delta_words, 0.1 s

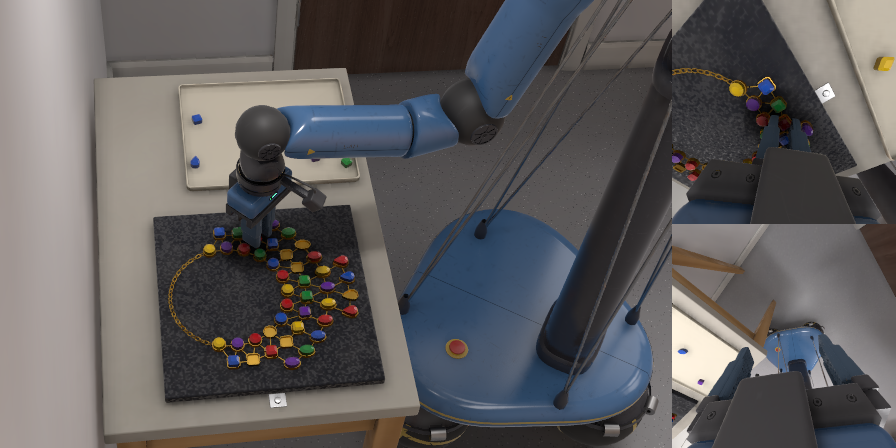R 83 1246 1546, 0 100 0, 44 0 90, 94. L 0 1353 1037, 0 100 0, 59 0 80, 17. Base. Camera 1387, 7 79 62, 100 -9 0

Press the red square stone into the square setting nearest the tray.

R right 0 L down 13 tipaway 0 close 17 B500500500
